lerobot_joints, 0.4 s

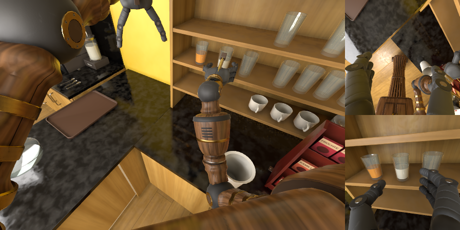R joints 21 -5 116 -44 -61 114, 671 -349 467, 81 -58 -12, -58 -81 0, 77, tips 0 -48 145, 23 46 147, 0 46 146, -23 46 146. L joints 113 -22 2 9 -113 114, 666 -22 613, 0 0 -100, 0 -100 0, 126, tips 0 76 145, 23 -74 147, 0 -74 147, -23 -74 147. Torso joints 921. Camera 128 -16 795, 67 -14 -73, -20 -98 0
{"right_j1.pos": 21.5, "right_j2.pos": -5.5, "right_j3.pos": 116.2, "right_j4.pos": -44.5, "right_j5.pos": -61.2, "right_j6.pos": 113.9, "right_grip.pos": 61, "right_thumb_x.pos": 0.0, "right_thumb_y.pos": -47.9, "right_thumb_z.pos": 145.1, "right_index_x.pos": 23.0, "right_index_y.pos": 45.6, "right_index_z.pos": 146.9, "right_middle_x.pos": 0.0, "right_middle_y.pos": 46.3, "right_middle_z.pos": 146.5, "right_ring_x.pos": -23.0, "right_ring_y.pos": 46.3, "right_ring_z.pos": 146.5, "left_j1.pos": 112.6, "left_j2.pos": -21.7, "left_j3.pos": 2.1, "left_j4.pos": 8.9, "left_j5.pos": -113.2, "left_j6.pos": 113.7, "left_grip.pos": 100, "left_thumb_x.pos": 0.0, "left_thumb_y.pos": 75.8, "left_thumb_z.pos": 144.9, "left_index_x.pos": 23.0, "left_index_y.pos": -74.1, "left_index_z.pos": 146.5, "left_middle_x.pos": 0.0, "left_middle_y.pos": -74.1, "left_middle_z.pos": 146.5, "left_ring_x.pos": -23.0, "left_ring_y.pos": -74.1, "left_ring_z.pos": 146.5, "t1.pos": 921.4}

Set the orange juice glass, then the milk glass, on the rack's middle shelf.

{"right_j1.pos": 21.0, "right_j2.pos": -8.8, "right_j3.pos": 119.6, "right_j4.pos": -45.9, "right_j5.pos": -62.0, "right_j6.pos": 110.4, "right_grip.pos": 61, "right_thumb_x.pos": 0.0, "right_thumb_y.pos": -47.7, "right_thumb_z.pos": 145.2, "right_index_x.pos": 23.0, "right_index_y.pos": 46.0, "right_index_z.pos": 146.9, "right_middle_x.pos": 0.0, "right_middle_y.pos": 46.5, "right_middle_z.pos": 147.1, "right_ring_x.pos": -23.0, "right_ring_y.pos": 46.1, "right_ring_z.pos": 147.3, "left_j1.pos": 112.6, "left_j2.pos": -21.7, "left_j3.pos": 2.3, "left_j4.pos": 8.9, "left_j5.pos": -113.2, "left_j6.pos": 113.7, "left_grip.pos": 100, "left_thumb_x.pos": 0.0, "left_thumb_y.pos": 75.8, "left_thumb_z.pos": 144.9, "left_index_x.pos": 23.0, "left_index_y.pos": -74.1, "left_index_z.pos": 146.5, "left_middle_x.pos": 0.0, "left_middle_y.pos": -74.1, "left_middle_z.pos": 146.5, "left_ring_x.pos": -23.0, "left_ring_y.pos": -74.1, "left_ring_z.pos": 146.5, "t1.pos": 921.4}
